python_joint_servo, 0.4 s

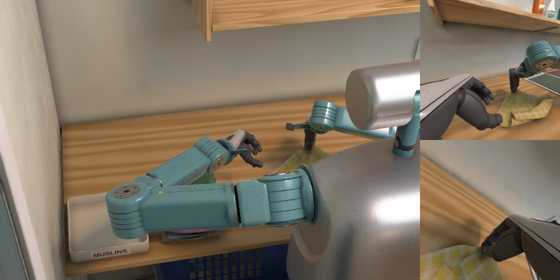R joints 65 8 -72 83 19 -93 84, 560 -27 60, 3 2 -100, 94 -35 2, 0, tips 15 38 125, 21 48 125, 5 47 125. L joints 55 77 -67 129 58 -23 66, 430 172 158, 1 -67 -74, -98 13 -14, 34, tips 15 -22 124, 21 -71 125, 4 -71 125. Torso joints 330. Base. Camera -742 553 1234, 75 -16 -64, -20 -98 1
right.servo_j([1.137, 0.142, -1.254, 1.446, 0.337, -1.632, 1.474])
right.gripper.move(0.000)
right.move_thumb(0.015, 0.038, 0.125)
right.move_index(0.021, 0.048, 0.125)
right.move_middle(0.005, 0.047, 0.125)
left.servo_j([0.957, 1.338, -1.172, 2.259, 1.012, -0.408, 1.151])
left.gripper.move(0.034)
left.move_thumb(0.015, -0.022, 0.124)
left.move_index(0.021, -0.071, 0.125)
left.move_middle(0.004, -0.071, 0.125)
torso.move(0.330)
base.move(0.000, 0.000, 0.000)

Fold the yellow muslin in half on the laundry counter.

right.servo_j([1.146, 0.277, -1.222, 1.738, 0.395, -1.628, 1.445])
right.move_thumb(0.020, 0.073, 0.107)
right.move_index(0.018, 0.026, 0.113)
right.move_middle(0.005, 0.036, 0.119)
left.servo_j([0.956, 1.337, -1.172, 2.258, 1.012, -0.408, 1.151])
left.move_thumb(0.016, -0.022, 0.125)
left.move_index(0.021, -0.071, 0.126)
left.move_middle(0.004, -0.072, 0.126)
